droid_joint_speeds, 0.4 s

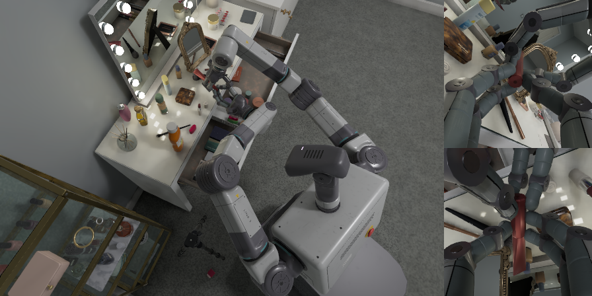R joints 117 15 -48 57 -126 107 115, 833 -110 877, 28 2 -96, -7 100 0, 11, tips 0 -14 145, 12 15 146, -12 14 147. L joints 144 -7 -114 86 -155 87 81, 797 -114 868, 100 7 4, 0 -54 84, 4, tips 0 11 144, 12 -11 146, -12 -8 146. Torso joints 17. Camera 346 321 1727, 26 -28 -92, -69 -72 2

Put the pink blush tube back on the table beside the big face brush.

[0.00, 0.00, 0.00, 0.00, 0.00, 0.00, 0.00, 1.00, 0.000, 0.000, 0.000, 0.000, 0.000, 0.000, 0.000, 0.000, 0.000, 0.00, 0.00, 0.00, 0.00, 0.00, 0.00, 0.00, 0.95, 0.000, 0.050, 0.023, 0.000, -0.053, 0.023, 0.000, -0.035, 0.013, 0.000]
